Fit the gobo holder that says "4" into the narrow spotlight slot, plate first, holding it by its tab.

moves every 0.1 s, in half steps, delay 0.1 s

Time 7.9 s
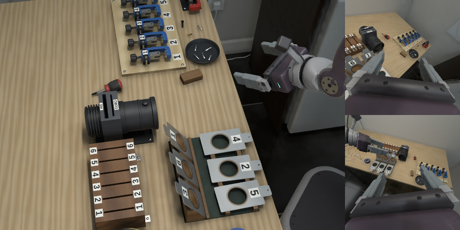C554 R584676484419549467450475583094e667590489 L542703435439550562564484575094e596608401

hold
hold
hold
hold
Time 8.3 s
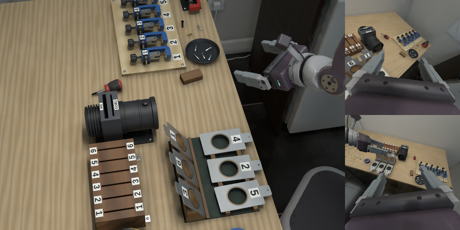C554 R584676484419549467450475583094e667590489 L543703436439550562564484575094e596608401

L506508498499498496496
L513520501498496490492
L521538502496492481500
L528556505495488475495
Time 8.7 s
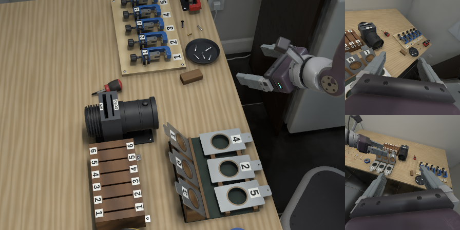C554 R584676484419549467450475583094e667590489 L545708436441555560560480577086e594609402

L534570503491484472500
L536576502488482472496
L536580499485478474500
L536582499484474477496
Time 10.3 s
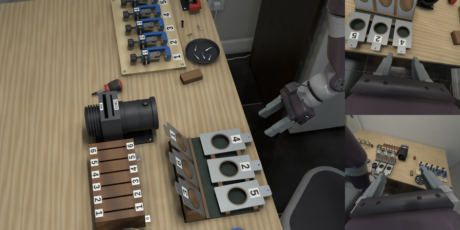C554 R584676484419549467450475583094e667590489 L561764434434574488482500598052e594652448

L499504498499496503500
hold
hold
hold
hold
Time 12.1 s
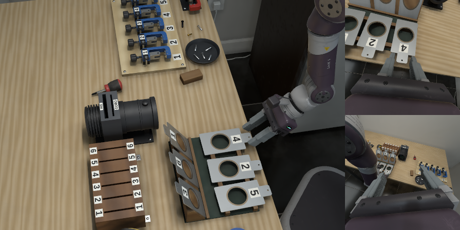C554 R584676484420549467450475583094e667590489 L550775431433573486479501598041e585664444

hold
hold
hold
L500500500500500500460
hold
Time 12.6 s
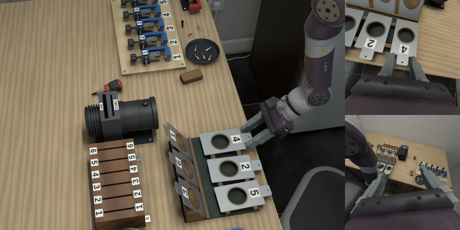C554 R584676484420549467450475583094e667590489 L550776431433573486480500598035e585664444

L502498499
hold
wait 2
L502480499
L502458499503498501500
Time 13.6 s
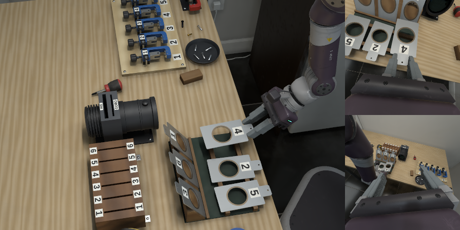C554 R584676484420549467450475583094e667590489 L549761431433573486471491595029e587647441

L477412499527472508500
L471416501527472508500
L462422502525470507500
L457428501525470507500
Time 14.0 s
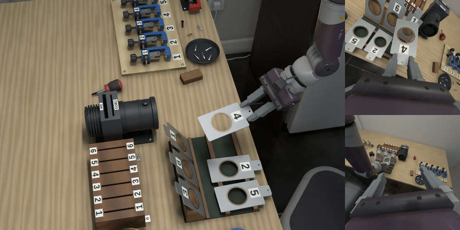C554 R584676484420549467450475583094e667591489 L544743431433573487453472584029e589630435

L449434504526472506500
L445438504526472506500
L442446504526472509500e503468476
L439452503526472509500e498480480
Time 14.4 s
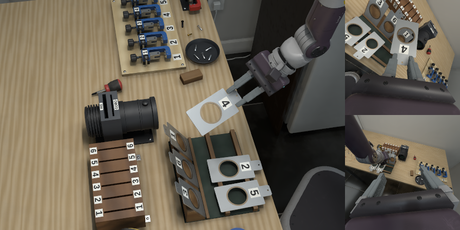C554 R584676484420549467450475583094e667591489 L533730432433573486439456566029e590621429

L437460504525472507500e491486484
L437464504526472506500e485490489
L437470504527472508500e483496493
L437472504526474509500e481500494
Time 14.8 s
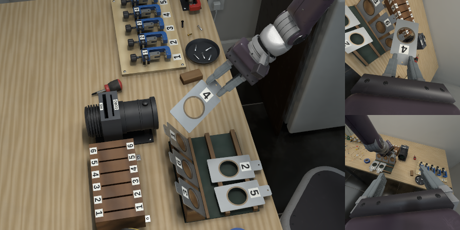C554 R584676484419549467450475583094e667591489 L519722433432572486430442542029e587618426

L439476503525474507500e479504495
L440476505526472506500e479506498
L442478504527472508500e477508499
L443478505527474508500e477508499
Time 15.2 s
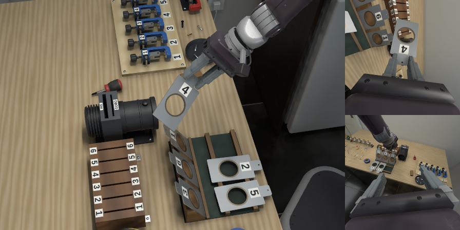C554 R584676484419549467450475583094e667591489 L506718434432572486427433515029e582620426

L445478504526474509500e479510498
L449480504525474507500e480512499
L452482504526474506500
L452480504526474506500
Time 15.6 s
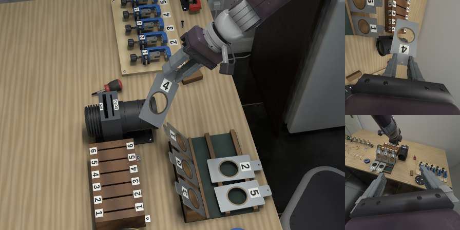C554 R584676484419549467450475583094e667591489 L494715435431571487430430487029e577622425

L452482504527472508500
L453484503527472508500
L456486504526474506500
L459486504526474506500
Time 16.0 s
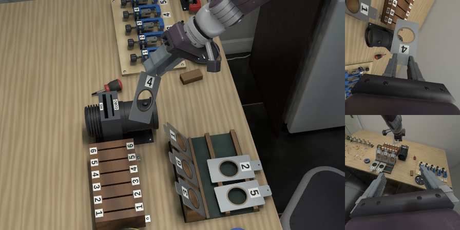C554 R584676484419549467450475583094e667591489 L483712435431571487439432460029e572624426

L461488503527474508500
L462490502527474508500
L465492502526474506500
L466494504525474507500
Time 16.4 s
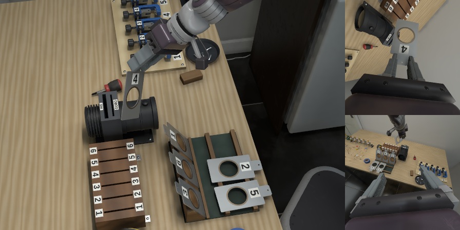C554 R584676484419549467450475583094e667591489 L475710436430570487451440436029e568628426

L468496503526474509500
L470496502527474508500
L472496502528474505500
L475500503526474506500
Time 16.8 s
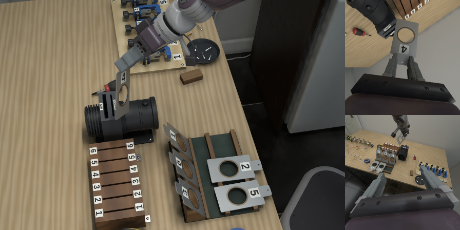C554 R584676484420549467450475583094e667591489 L467710437429570487468453418029e564632426

L478502503527474508500
L480500502527474508500
L484502501526474506500
L487502502526474506500
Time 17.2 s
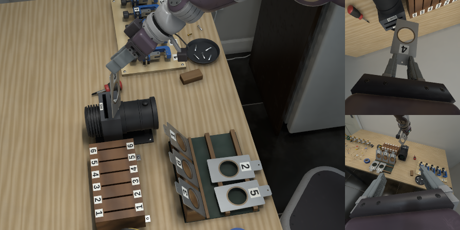C554 R584676484420549467450475583094e667591489 L462711437429569488487470405029e561637426

L488502501527474508500
L493502500528474505500
L496502501526476506500
L498500501523478506500
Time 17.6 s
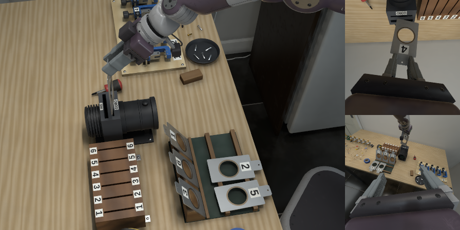C554 R584676484420549467450475583094e667591489 L459712437428569488507490401029e560640426

L500498500515484504500
L503496501509490503500
hold
hold
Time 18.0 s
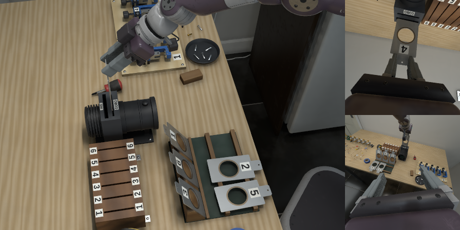C554 R584676484420549467450475583094e667591489 L459713437428568487518500402029e560641426

hold
hold
hold
L504496499
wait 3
L504502499
L504508499502500499500
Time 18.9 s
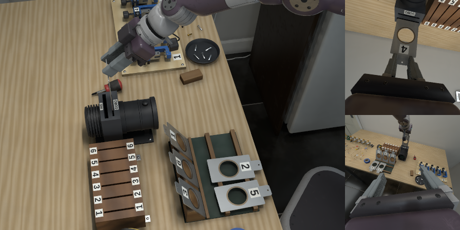C554 R584676484420549467450475583094e667591489 L459713437428568487518500402029e560641426

L503512501
L502512499
L503512498
L504510499
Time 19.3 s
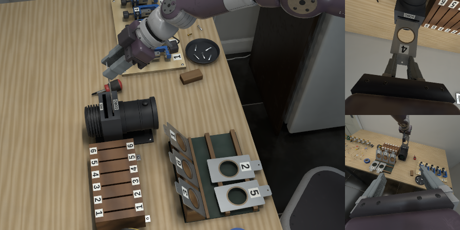C554 R584676484420549467450475583094e667591489 L459716437428569488518501402029e560643426

L503510501
L503510501
L503506501
hold
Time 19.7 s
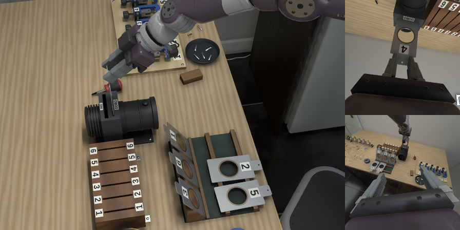C554 R584676484420549467450475583094e667591489 L459719437428569488518501402029e559645426

hold
L504496499
hold
L504498499
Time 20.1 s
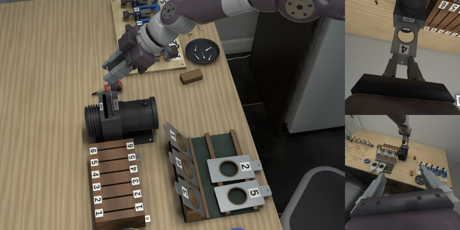C554 R584676484420549467450475583094e667591489 L459719437428568488518501402029e559645426

L503506501
Re497500502 L503518501e501526502
L503536501
L503550501
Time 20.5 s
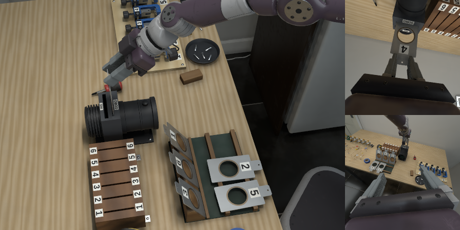C554 R584676484420549467450475583094e667590489 L459723437428569488518501402029e559650426

L503560501
L503562501
L503558501
L504554499
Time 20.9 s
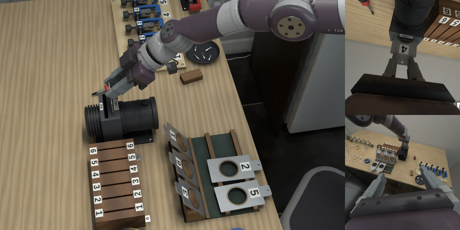C554 R584676484420549467450475583094e667590489 L459737437428569488518501402029e558661427

L504544499
L503534501
L503520501
L503512501
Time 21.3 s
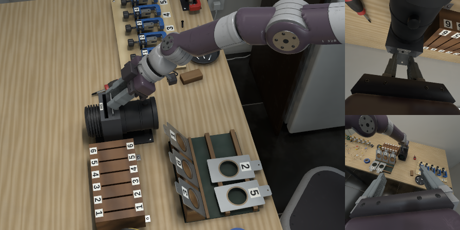C554 R584676484420549467450475583094e667590489 L459745437428569488518501402029e558668427

hold
hold
hold
hold
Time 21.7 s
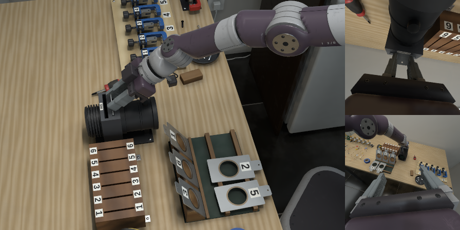C554 R584676484420549467450475583094e667590489 L459745437428568488518501402029e558669427

L503500501500500500516
hold
hold
L502496499
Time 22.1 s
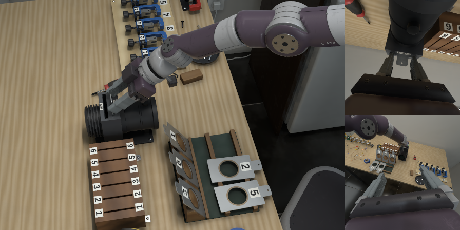C554 R584676484420549467450475583094e667590489 L459746437428568488518501402045e558669427

L507490500500500500511
L516478501
L529458504500500500510
L546438507
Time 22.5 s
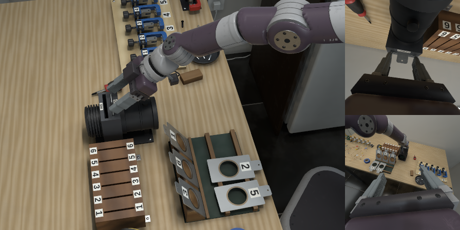C554 R584676484420549467450475583094e667590489 L462742437428568488517501402066e560664427

L557420509500498500509e543418502
L562414508
L559418508500500500509
L551430506
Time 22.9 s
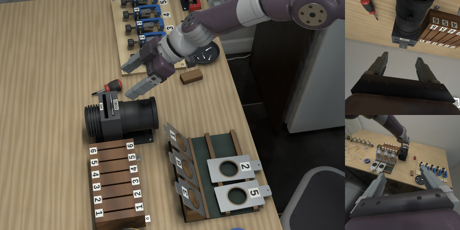C554 R584676484420549467450475583094e667590489 L473725440427568488517501402084e570646427

L538448505501498497510
L527466503
L516480501
hold
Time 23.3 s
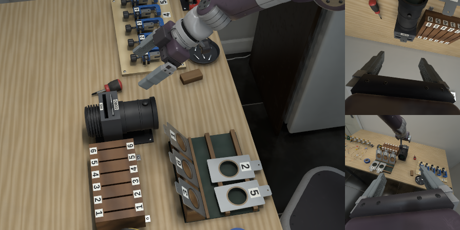C554 R584676484420549467450475583094e667590489 L479717441428568488518501402094e574638427

hold
hold
hold
hold
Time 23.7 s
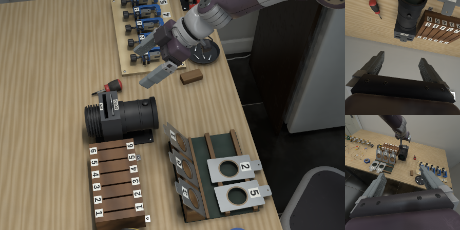C554 R584676484420549467450475583094e667590489 L479717440428568487518501402094e574638427

hold
hold
hold
hold
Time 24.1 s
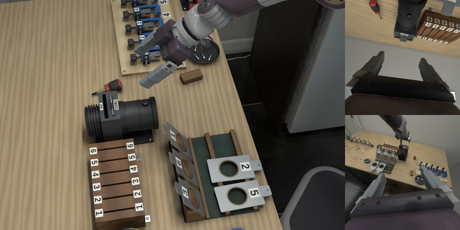C554 R584676484420549467450475583094e667590489 L479717441428568487518501402094e574637427

done
